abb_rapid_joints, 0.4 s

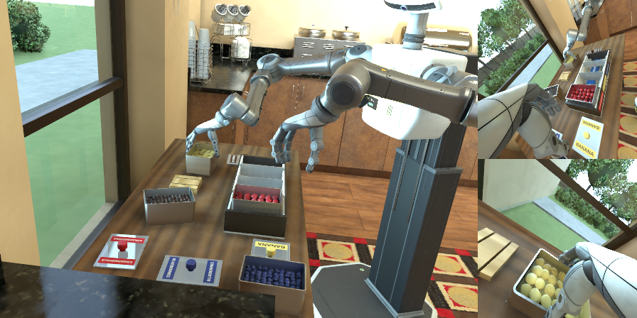R joints 60 58 -84 106 31 -73 106, 687 -291 80, 3 -2 -100, 89 -46 3, 101, tips 9 -7 134, 25 111 135, 6 109 136, -11 110 131. L joints 46 85 -34 113 109 -64 -23, 578 362 302, -1 0 -100, -50 86 0, 57, tips 13 -14 134, 25 -87 136, 7 -87 135, -11 -88 131. Torso joints 722. Base. Camera 971 1208 660, -26 -89 -37, -97 25 7
T_ROB_R: MoveAbsJ [59.8,58.2,-84.3,105.5,30.5,-72.7,105.5], vmax, fine, tool0;
T_ROB_R: g_MoveTo 100.6;
T_ROB_R: Set_thumb [9.1,-7.2,133.8];
T_ROB_R: Set_index [25.5,110.5,135.4];
T_ROB_R: Set_middle [6.4,108.6,135.7];
T_ROB_R: Set_ring [-11.4,109.9,131.1];
T_ROB_L: MoveAbsJ [46.2,85.5,-33.8,113.0,109.3,-63.8,-23.0], vmax, fine, tool0;
T_ROB_L: g_MoveTo 56.9;
T_ROB_L: Set_thumb [12.6,-14.1,133.7];
T_ROB_L: Set_index [24.9,-87.2,135.6];
T_ROB_L: Set_middle [6.7,-87.2,135.4];
T_ROB_L: Set_ring [-10.9,-88.4,131.3];
Set_torso [722.3];
Set_base [0.0,0.0,0.0];

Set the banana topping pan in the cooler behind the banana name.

T_ROB_R: MoveAbsJ [65.9,61.9,-83.9,116.1,34.3,-71.9,97.4], vmax, fine, tool0;
T_ROB_R: g_MoveTo 85.9;
T_ROB_R: Set_thumb [9.2,42.8,133.8];
T_ROB_R: Set_index [23.6,83.1,139.1];
T_ROB_R: Set_middle [6.2,92.8,135.7];
T_ROB_R: Set_ring [-11.4,100.9,132.1];
T_ROB_L: MoveAbsJ [46.3,85.6,-33.7,113.1,109.5,-63.9,-23.0], vmax, fine, tool0;
T_ROB_L: g_MoveTo 56.7;
T_ROB_L: Set_thumb [12.2,-14.4,133.7];
T_ROB_L: Set_index [24.9,-86.8,135.6];
T_ROB_L: Set_middle [6.7,-87.0,135.4];
T_ROB_L: Set_ring [-10.9,-88.3,131.3];
Set_torso [720.8];
Set_base [0.0,0.1,0.0];
